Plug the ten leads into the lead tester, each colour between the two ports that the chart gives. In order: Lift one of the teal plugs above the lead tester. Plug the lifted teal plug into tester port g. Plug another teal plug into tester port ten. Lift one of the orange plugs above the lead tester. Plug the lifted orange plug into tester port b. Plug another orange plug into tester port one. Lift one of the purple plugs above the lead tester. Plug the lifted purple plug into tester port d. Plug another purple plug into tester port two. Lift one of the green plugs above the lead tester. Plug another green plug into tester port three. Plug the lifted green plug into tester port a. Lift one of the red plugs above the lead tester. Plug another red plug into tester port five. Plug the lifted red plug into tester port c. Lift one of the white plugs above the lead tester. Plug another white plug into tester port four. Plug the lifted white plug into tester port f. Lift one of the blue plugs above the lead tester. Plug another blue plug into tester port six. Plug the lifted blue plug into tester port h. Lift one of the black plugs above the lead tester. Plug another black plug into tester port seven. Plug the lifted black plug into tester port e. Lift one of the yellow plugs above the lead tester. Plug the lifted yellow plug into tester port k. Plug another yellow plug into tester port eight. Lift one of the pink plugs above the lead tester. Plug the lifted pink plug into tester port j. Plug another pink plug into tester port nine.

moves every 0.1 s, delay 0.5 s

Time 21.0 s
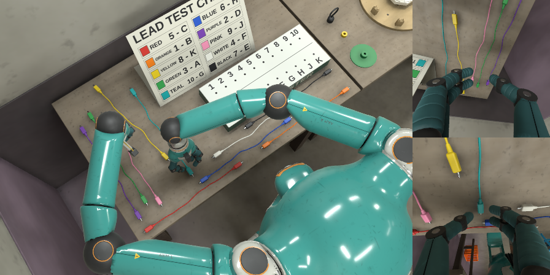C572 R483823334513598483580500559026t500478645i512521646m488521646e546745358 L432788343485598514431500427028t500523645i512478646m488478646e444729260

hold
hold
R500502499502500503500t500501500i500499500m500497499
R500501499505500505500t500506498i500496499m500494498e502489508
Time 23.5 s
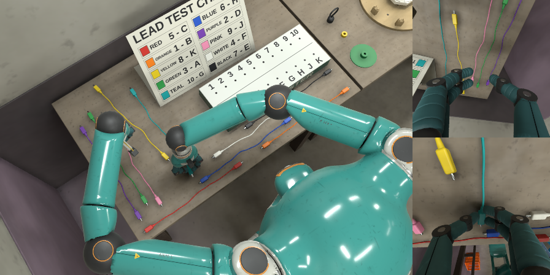C572 R484829334508599488582500558006t500489643i512511645m488513646e547746359 L432788343485598514431500427028t500523645i512478646m488478646e444729260

R529495496501495501500e513479516
R529496496502494501500e509468507
R529496497502494501500e505459498
R529496497501494501500e504457493
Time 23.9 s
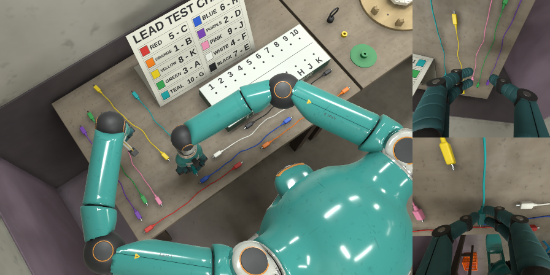C572 R488822333507599490579501561006t500489643i512511645m488513646e550739364 L432788343485598515431500427028t500523645i512478646m488478646e444729260

R529496498501494501500e504459490
R529495498501495501500e504462487
R529495498501495501500e504464485
R529495498502494501500e504467483
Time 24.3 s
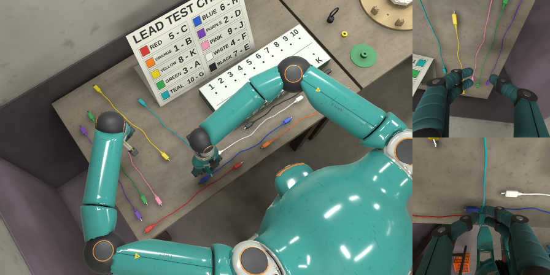C572 R499820332506600492575501566006t500489643i512511645m488513646e555729371 L432788343485598515431500427028t500523645i512478646m488478646e444729260

R528495498502494501500e504469481
R527493497501494501500e504468477
R529496496501494501500e502472474
R526495498502495501500e502474473 Le499500500
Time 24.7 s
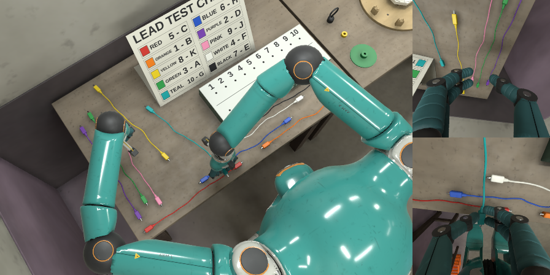C572 R513818331504600495568501573006t500489643i512511645m488513646e557711367 L432788343485598514431500427028t500523645i512478646m488478646e444729260

R522496498501496501500e502480476
R516498499501497500500e501488483
R510497500501498500500e501491487
R507500499
